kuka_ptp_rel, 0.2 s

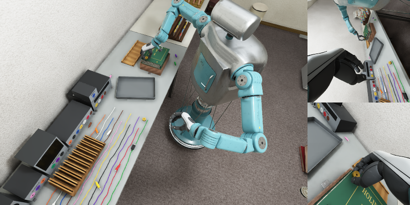R joints 70 85 -91 132 31 -67 90, 396 -383 129, -1 1 -100, 90 -43 -1, 16, tips 15 31 125, 24 61 126, 6 63 125. L joints 27 61 -1 107 114 -73 -94, 468 293 301, 60 -33 -73, 25 94 -21, 15, tips 15 -32 125, 24 -62 125, 6 -62 126. Torso joints 326. Base. Camera 730 643 1110, -22 -51 -83, -95 31 5

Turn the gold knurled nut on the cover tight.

R: PTP_REL {A1 0.56, A2 -7.87, A3 1.11, A4 -1.66, A5 3.58, A6 -17.97, A7 18.93}
R: GRIP(1.7)
